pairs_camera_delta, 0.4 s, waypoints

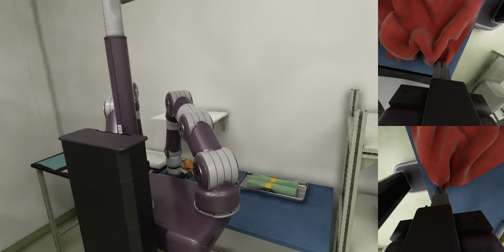R -55 323 1158, 7 96 28, 50 -28 82, 1. L -237 304 1274, 6 96 27, -46 27 -85, 2. Base. Camera 1480, -6 -96 -27

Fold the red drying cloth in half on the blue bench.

R: position x=+19 y=-60 z=-33 rotation rx=-0.5 ry=+0.5 rz=+0.7 grip=-1 | L: position x=+13 y=-58 z=-37 rotation rx=+0.3 ry=+2.6 rz=+0.7 grip=+1 | base forward=+0 left=+0 turn_left=+0.0
